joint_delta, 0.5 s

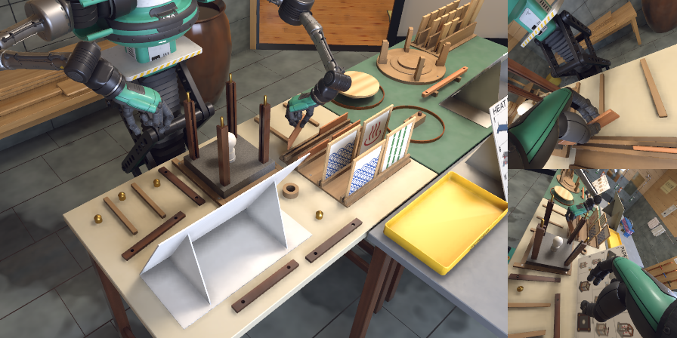R joints 79 79 -67 107 114 -72 -39, 433 -278 322, -1 0 -100, 41 91 -1, 38, tips 15 21 124, 24 73 125, 6 73 125, -10 40 66, -21 39 59. L joints 67 41 -81 68 104 -99 -129, 433 241 81, -1 0 -100, 91 42 -1, 1, tips 15 -38 124, 24 -54 125, 5 -54 125, -10 -42 56, -22 -41 52. Torso joints 325. Base. Camera 1241 -667 980, -55 49 -67, 66 75 1

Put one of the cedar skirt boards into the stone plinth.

R499500500500499501500501t500500500i500500499m499500499r500500500l500500500 L445715575801585699881499t501485494i498508496m501507497r500499499l500500500 B500500500
